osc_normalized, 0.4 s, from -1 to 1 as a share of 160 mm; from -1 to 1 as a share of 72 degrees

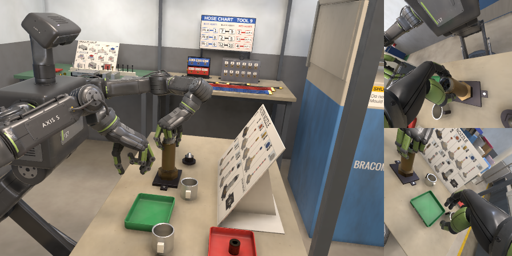R 376 -231 177, 0 0 -100, 92 39 0, 39, tips 14 19 124, 24 74 125, 6 74 125, -10 40 66, -21 39 60. L 430 40 139, 0 1 -100, 86 51 0, 40, tips 14 -18 124, 23 -73 125, 5 -73 126, -10 -43 56, -22 -42 51. Base. Camera 581 -942 572, -7 94 -35, 99 10 6

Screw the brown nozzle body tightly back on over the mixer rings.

[-0.002, 0.001, 0.001, 0.000, 0.000, 0.000, 0.17, 0.000, 0.000, 0.000, 0.000, 0.000, 0.000, 0.000, 0.000, 0.000, 0.000, 0.000, 0.000, 0.000, 0.000, 0.000, 0.000, 0.005, -0.043, 0.000, -0.003, 0.021, -0.23, -0.005, 0.146, 0.017, 0.004, -0.102, 0.010, 0.002, -0.100, 0.014, 0.001, 0.005, 0.019, -0.004, 0.004, 0.011, 0.000, 0.000, 0.000]
